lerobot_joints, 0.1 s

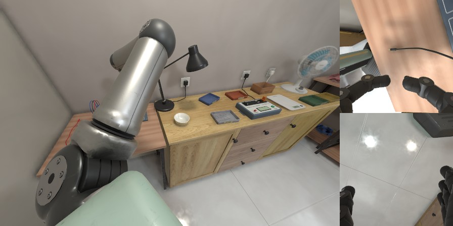R joints -8 107 -8 135 -67 1 45, 323 -411 -5, 0 0 -100, 0 100 0, 126, tips 0 -75 145, 23 74 147, 0 74 147, -23 74 147. L joints 125 13 104 97 63 55 10, 288 587 139, -37 -16 -91, 76 51 -40, 16, tips 0 18 129, 23 -103 129, 0 -16 131, -23 -101 131. Torso joints 602. Base. Head 45 38. Camera 114 61 551, 55 56 -62, 71 -71 0
{"right_j1.pos": -8.5, "right_j2.pos": 106.8, "right_j3.pos": -7.9, "right_j4.pos": 134.7, "right_j5.pos": -66.6, "right_j6.pos": 0.6, "right_j7.pos": 44.9, "right_grip.pos": 100, "right_thumb_x.pos": 0.0, "right_thumb_y.pos": -75.3, "right_thumb_z.pos": 145.1, "right_index_x.pos": 23.0, "right_index_y.pos": 73.6, "right_index_z.pos": 146.7, "right_middle_x.pos": 0.0, "right_middle_y.pos": 73.6, "right_middle_z.pos": 146.7, "right_ring_x.pos": -23.0, "right_ring_y.pos": 73.6, "right_ring_z.pos": 146.7, "left_j1.pos": 125.4, "left_j2.pos": 13.0, "left_j3.pos": 104.5, "left_j4.pos": 96.8, "left_j5.pos": 62.5, "left_j6.pos": 55.3, "left_j7.pos": 9.9, "left_grip.pos": 13, "left_thumb_x.pos": 0.0, "left_thumb_y.pos": 17.8, "left_thumb_z.pos": 128.6, "left_index_x.pos": 23.0, "left_index_y.pos": -102.6, "left_index_z.pos": 129.1, "left_middle_x.pos": 0.0, "left_middle_y.pos": -15.9, "left_middle_z.pos": 130.7, "left_ring_x.pos": -23.0, "left_ring_y.pos": -100.9, "left_ring_z.pos": 130.7, "t1.pos": 602.0, "forward.pos": 0.0, "left.pos": 0.0, "turn_left.pos": 0.0, "pan.pos": 45.0, "tilt.pos": 38.1}

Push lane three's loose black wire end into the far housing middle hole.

{"right_j1.pos": -8.6, "right_j2.pos": 106.8, "right_j3.pos": -7.8, "right_j4.pos": 134.7, "right_j5.pos": -66.6, "right_j6.pos": 0.5, "right_j7.pos": 44.9, "right_grip.pos": 100, "right_thumb_x.pos": 0.0, "right_thumb_y.pos": -75.3, "right_thumb_z.pos": 145.1, "right_index_x.pos": 23.0, "right_index_y.pos": 73.6, "right_index_z.pos": 146.8, "right_middle_x.pos": 0.0, "right_middle_y.pos": 73.6, "right_middle_z.pos": 146.8, "right_ring_x.pos": -23.0, "right_ring_y.pos": 73.6, "right_ring_z.pos": 146.8, "left_j1.pos": 129.1, "left_j2.pos": 18.2, "left_j3.pos": 108.5, "left_j4.pos": 96.5, "left_j5.pos": 57.9, "left_j6.pos": 60.1, "left_j7.pos": 31.2, "left_grip.pos": 13, "left_thumb_x.pos": 0.0, "left_thumb_y.pos": 18.0, "left_thumb_z.pos": 128.9, "left_index_x.pos": 23.0, "left_index_y.pos": -102.5, "left_index_z.pos": 129.1, "left_middle_x.pos": 0.0, "left_middle_y.pos": -16.4, "left_middle_z.pos": 130.5, "left_ring_x.pos": -23.0, "left_ring_y.pos": -103.4, "left_ring_z.pos": 129.1, "t1.pos": 602.0, "forward.pos": 0.0, "left.pos": 0.0, "turn_left.pos": 0.0, "pan.pos": 45.0, "tilt.pos": 38.1}
